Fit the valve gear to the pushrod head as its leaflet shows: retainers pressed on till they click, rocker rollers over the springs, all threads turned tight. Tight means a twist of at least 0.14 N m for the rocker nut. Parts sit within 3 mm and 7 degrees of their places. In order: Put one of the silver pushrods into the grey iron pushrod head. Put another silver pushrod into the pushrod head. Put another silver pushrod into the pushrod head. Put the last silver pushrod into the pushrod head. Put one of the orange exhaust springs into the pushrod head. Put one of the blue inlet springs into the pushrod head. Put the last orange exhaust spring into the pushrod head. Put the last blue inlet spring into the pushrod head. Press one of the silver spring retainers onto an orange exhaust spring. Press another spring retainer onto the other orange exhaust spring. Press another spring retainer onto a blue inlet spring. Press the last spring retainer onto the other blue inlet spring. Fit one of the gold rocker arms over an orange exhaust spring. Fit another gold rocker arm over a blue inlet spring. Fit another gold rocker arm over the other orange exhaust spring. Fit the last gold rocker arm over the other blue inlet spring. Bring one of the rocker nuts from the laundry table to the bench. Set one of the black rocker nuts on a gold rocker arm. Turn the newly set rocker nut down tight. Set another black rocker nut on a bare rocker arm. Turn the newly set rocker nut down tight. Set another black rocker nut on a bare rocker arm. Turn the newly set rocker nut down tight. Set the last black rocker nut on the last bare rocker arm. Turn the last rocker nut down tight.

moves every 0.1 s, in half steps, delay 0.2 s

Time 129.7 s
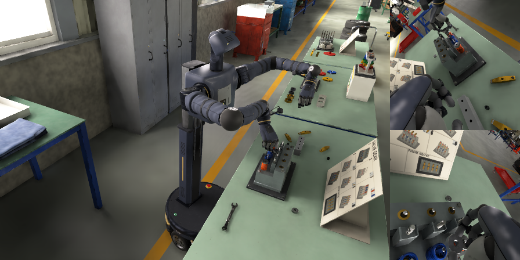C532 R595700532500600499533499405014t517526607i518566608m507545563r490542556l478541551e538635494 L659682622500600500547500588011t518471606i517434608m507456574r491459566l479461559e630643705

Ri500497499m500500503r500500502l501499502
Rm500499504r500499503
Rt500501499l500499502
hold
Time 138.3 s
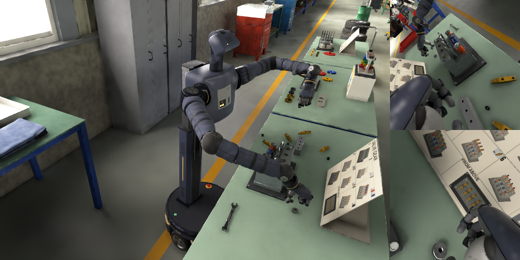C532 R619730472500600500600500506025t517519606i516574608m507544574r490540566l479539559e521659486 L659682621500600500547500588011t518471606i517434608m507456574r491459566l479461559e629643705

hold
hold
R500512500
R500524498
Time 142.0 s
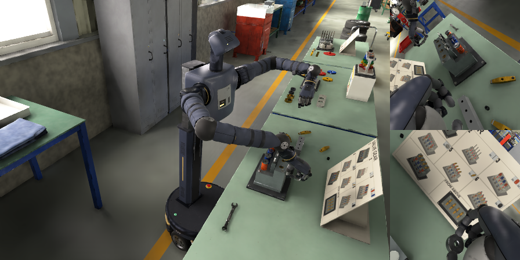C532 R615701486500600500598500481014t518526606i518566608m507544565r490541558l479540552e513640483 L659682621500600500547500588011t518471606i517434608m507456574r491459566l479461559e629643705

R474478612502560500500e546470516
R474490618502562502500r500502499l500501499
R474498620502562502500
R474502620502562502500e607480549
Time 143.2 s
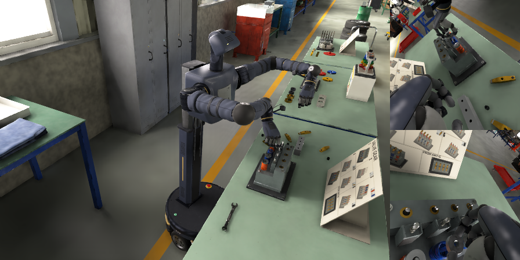C532 R601703545500600500531500405014t518526607i518566608m507545563r490543556l478542551e551633503 L659682622500600500547500588011t518471606i517434608m507456574r491459566l479461559e629643705

hold
hold
hold
R500508498
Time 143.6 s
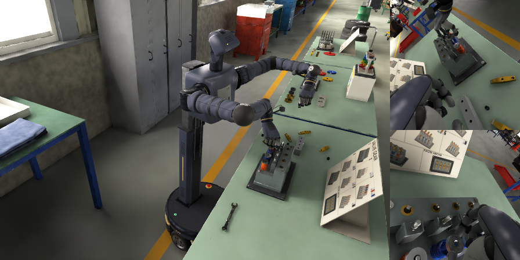C532 R601703545500600500531500405014t518526607i518566608m507545563r490543556l478542551e552635504 L659682622500600500547500588011t518471606i517434608m507456574r491459566l479461559e629643705

R498514496
R498516498
R500514500
R500514500
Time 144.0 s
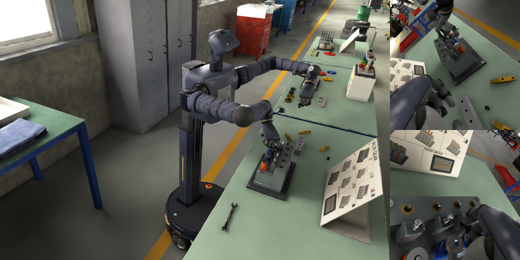C532 R601705544500600500531500405014t518526607i518566608m507545563r490543556l478542551e552636503 L659682621500600500547500588011t518471606i517434608m507456574r491459566l479461559e629643705

R500514500
R500510500
hold
hold
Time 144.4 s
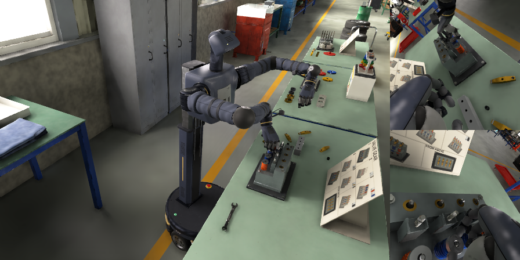C532 R601709544500600500532500405014t518526607i518566608m507545563r490543556l478542551e552638503 L659682621500600500547500588011t518471606i517434608m507456574r491459566l479461559e629643705

hold
Rt499502499i500497499
Rt500499500i500499500
Rt500498500i500501500
Rt500497500i500503500
Rt500496500i500504499
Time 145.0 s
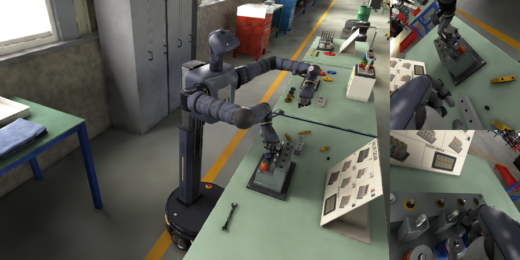C532 R601709544500600500532500405015t517526607i517567608m507545563r490543556l478542551e552638504 L659682621500600500547500588011t518471606i517434608m507456574r491459566l479461559e629643705

Rt500497500
Rt500499500m500499504r500499502l500499501
Rm500500506r500498506l501498505
R500496500t499501500i499500500m500500506r500499505l500498503
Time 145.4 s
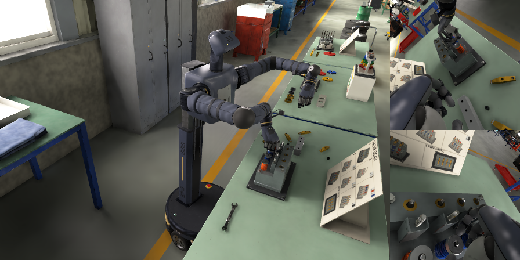C532 R601709544500600500531500405021t517522607i517570608m507545563r490543556l478542551e552638504 L659682621500600500547500588011t518471606i517434608m507456574r491459566l479461559e629643705

R500492500m500500506r500499503l501498505
R500488500m500499505r500498504l500500503
R498488500m500499504l500500503
R498490500l500500502
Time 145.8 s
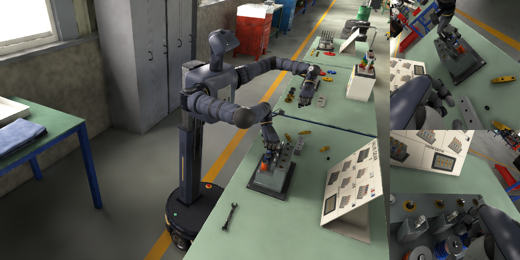C532 R602708544500600500531500405020t517522607i517571608m507544570r490541561l478540555e552637503 L659682621500600500547500588011t518471606i517434608m507456574r491459566l479461559e629643705

Rr500500502
Rm500500501l501500501
Rl501500501
Rr500501501
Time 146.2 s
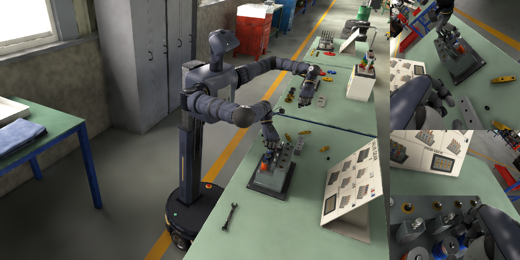C532 R601706544500600500531500405020t517522607i517571608m507543574r490539565l478539558e552637503 L659682621500600500547500588011t518471606i517434608m507456574r491459566l479461559e629643705

Rt501505500i501495500
hold
Ri501495500
Ri500495500
Rt500502499i500495500
hold
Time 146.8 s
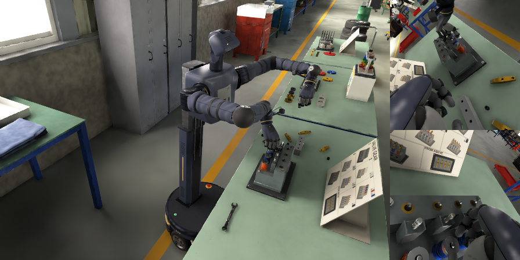C532 R601706544500600500531500405013t517527607i518566608m507543574r490540566l479539559e552637503 L659682621500600500547500588011t518471606i517434608m507456574r491459566l479461559e629643705

Rt500503500
Rt500503500
Rt500500499i500498500
Rt500504498i501495498m500500498r500500498l500500499
Rt500501500i500499500m499500500r499500500l500500501
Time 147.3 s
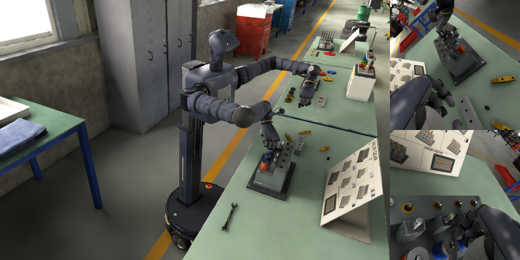C532 R601706544500600500531500405006t517531606i518561608m507543574r490540566l479539559e552637503 L659682621500600500547500588011t518471606i517434608m507456574r491459566l479461559e629643705

R500498500t501504499i501497498m500500498r500500499l500500499
R500502500t500500501i499503501m500500501r500500501l500500501
R500508500
R500514500
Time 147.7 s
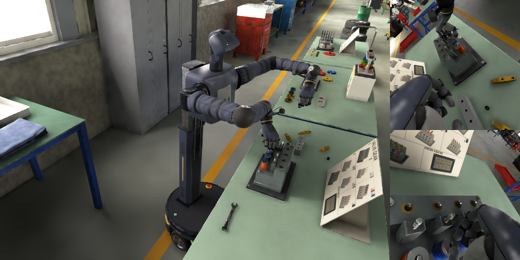C532 R601706544500600500531500405002t518533605i519558607m506543573r490540565l479540559e552636503 L659682621500600500547500588011t518471606i517434608m507456574r491459566l479461559e629643705

R500516500
R500518502
R500524500t500499501
R500526500t500499502i499501502
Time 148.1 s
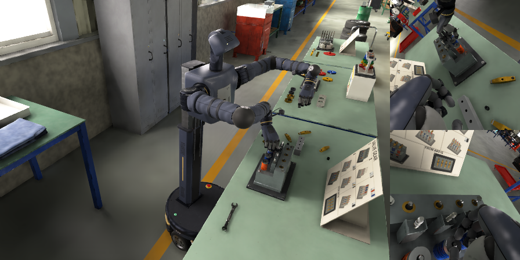C532 R601707544501600500531499405004t517533605i518561606m506543574r490540566l479539560e552638503 L658682622500600500547500588011t518471606i517434608m507456574r491459566l479461559e629643705

Ri499502502
Rt501502501i500499501m500500499r500500499l500500499
Rt501504500i501496500m500500497r500500497l500500497
Rt501507499i501494499l501500497
Ri501493499m500500497r500500497
Rm500500497r500500497l501501498
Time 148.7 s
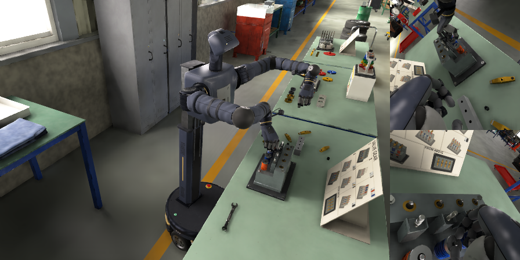C532 R601708544501600499531499405003t517534604i518562605m507543573r490540565l478540559e552638503 L658682622500600500547500588011t518471606i517434608m507456574r491459566l479461559e629643705

R500516500t501503500i500497500m500500498r500500498l500500499
R498506500t501498502i500501502m500500501r500500501l500500501e500494500
R498498500t501493504i499505503l500499503
R500488500t500491505i498507504m500500502r500500502l500499503
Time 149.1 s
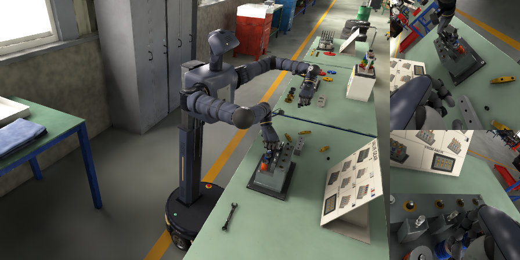C532 R602708544501600500531499405000t517537603i519559604m507543569r490540561l479540556e552638503 L658682622500600500547500588011t518471606i517434608m507456574r491459566l479461559e629643705

R498486500t500490504i498508503m500500502r500500502l500500502
R498490500t500495500i500504501m500500502r500500502l500500502
Rt500499499i500501500m500500503l500500501
Rr500500502
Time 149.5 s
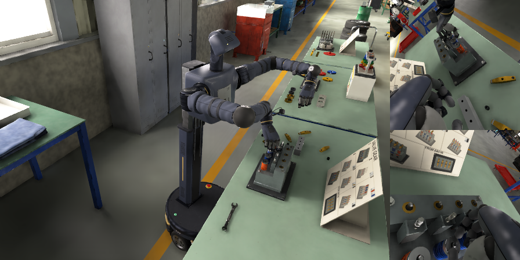C532 R601706544500600500531500405011t517528608i517566608m507543572r490540564l479539559e552636503 L659682622500600500547500588011t518471606i517434608m507456574r491459566l479461559e629643705

hold
Lt500501502i500499502
Lt500507509i499491511m499499511
Lt500520517i500476517m498491532
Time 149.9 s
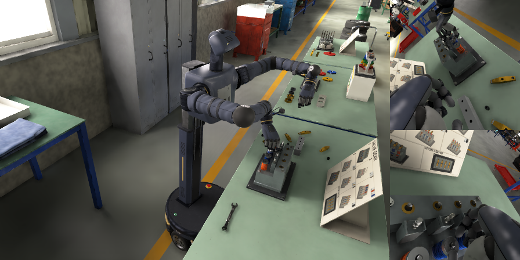C532 R601706544500600500531500405011t518528607i518566608m507543574r490540566l479539560e552636503 L659682621500600500547500588011t518471606i517434608m507456574r491459566l479461559e629643705

Lt499532516i503466513m499463547
Lt501531508i506472505m500441538
Lt498522500i506487500m501453519
Lt498511498i504494499m502472502
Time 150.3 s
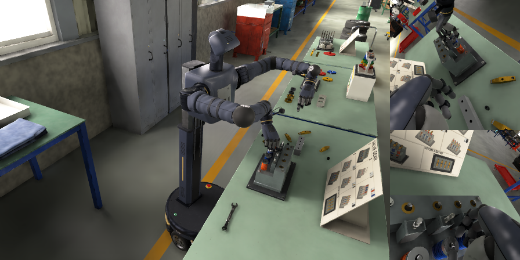C532 R601706544500600500531500405011t518528607i518566608m507543574r490540566l479539560e552636503 L659682621500600500547500588060t517496624i518404625m504437616r491459566l479461559e629643705

Lm501488500
hold
Lt500494501i500504501m500504500
R498484498 L509510507500494500500t500483502i500515502m500512500
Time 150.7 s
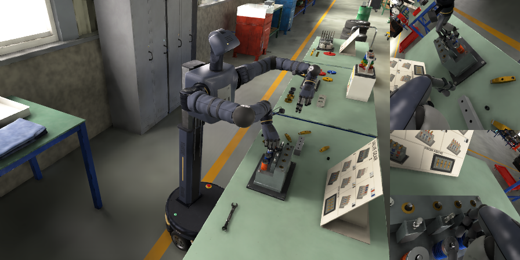C532 R601706544500600500531500405011t518528607i518566608m507543574r490540566l479539560e552636503 L659682621500600500547500588096t515512623i523394624m506396625r491459566l479461559e629643705

R495466493500496500500 L520526515500488500500t500483501i500516501
R479462477500480500500 L531540524500482500500t500486500i500512500m500512500
R459470457500464500500 L543552529500476500500t500488500i500510500m500512500
R443476439500450500500e382472429 L550562534500472498500t500485500i500512500m500512500
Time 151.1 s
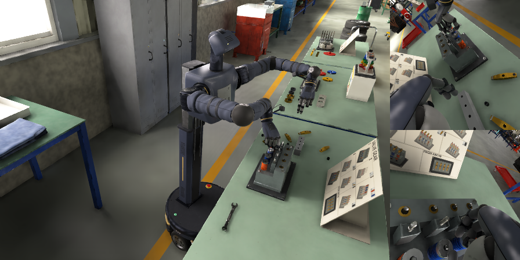C532 R600701543500600500535500406011t518528607i518566608m507543574r490540566l479539560e550634503 L662686624499600500541500591074t515496624i523409626m506406625r491459566l479461559e629644706

R432480427500442500500e348480427 L558570539500468498500t500484500i500512500m500512500
R428480427500438500500e319494434 L561576542500464498500i500511500m500512500
R428478429500436500500e304508456 L563578544500464498500t500493500i500511500m500512500
R430480429500438502500 L563576544500466500500t500499500i500505500m500505500
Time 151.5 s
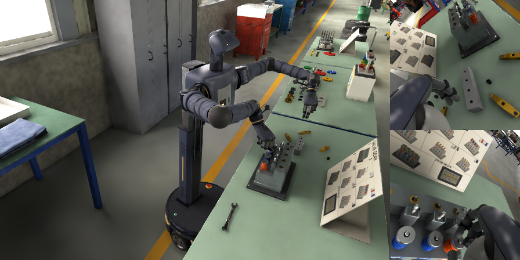C532 R587696529500600500568500427011t518528607i517566608m507543574r490540566l479539560e525629488 L674700632499600500519500598043t515480624i523422626m506421625r491459566l479461559e626646709

R432482429500440502500 L559572541500466500500t500498500i500505500m500505500
R436482432500442500500 L550564534500472498500t500497499i500503499m500502499
R439482434500446500500 L541554527500478498500t500501500i500502500m500501500
R441482437500448500500 L530546520500482498500t500496499i500503499m500502499
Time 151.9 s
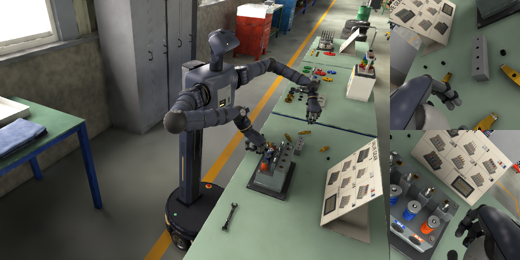C532 R572691514499600500594500466011t518528607i517566608m507543574r490540566l479539560e483633483 L688717641499600500493500600031t515476624i523431626m506430625r491459566l479461559e627647708

R443482437500448500500 L517538510t501489498i500506499m500506499r500500498l500499498
R443484437500446502500 L507530505500496498500t500499500i500501500m500501500r499500500l500499500
R439484436500442502500 L502518500t499503501i500497501l500500501
R437482434500440500500
